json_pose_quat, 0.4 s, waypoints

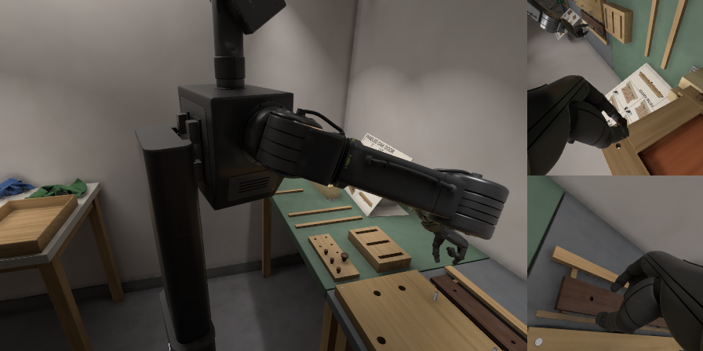R 570 -278 114, -9 -12 -99, 77 -63 1, 19, tips 13 17 105, 13 61 105, 5 37 62, -9 34 55, -18 33 50. L 615 394 271, 83 -4 -56, 16 97 16, 1, tips 13 -31 105, 13 -51 105, 6 -38 53, -8 -36 47, -19 -35 43. Base. Camera -176 -585 640, 43 81 -39, 88 -47 0
{"right": {"position": [0.570, -0.278, 0.114], "rotation": [0.035, 0.902, 0.426, -0.065], "gripper": 0.019, "thumb": [0.013, 0.017, 0.105], "index": [0.013, 0.061, 0.105], "middle": [0.005, 0.037, 0.062], "ring": [-0.009, 0.034, 0.055], "little": [-0.018, 0.033, 0.050]}, "left": {"position": [0.615, 0.394, 0.271], "rotation": [0.467, 0.107, 0.877, 0.032], "gripper": 0.001, "thumb": [0.013, -0.031, 0.105], "index": [0.013, -0.051, 0.105], "middle": [0.006, -0.038, 0.053], "ring": [-0.008, -0.036, 0.047], "little": [-0.019, -0.035, 0.043]}, "base": [0.000, 0.000, 0.000]}

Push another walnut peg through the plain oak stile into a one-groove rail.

{"right": {"index": [0.013, 0.062, 0.105]}, "left": {"position": [0.643, 0.389, 0.278], "rotation": [0.466, 0.149, 0.872, 0.019], "gripper": 0.000, "thumb": [0.014, -0.044, 0.100], "index": [0.015, -0.038, 0.101], "ring": [-0.008, -0.036, 0.046], "little": [-0.018, -0.035, 0.043]}}
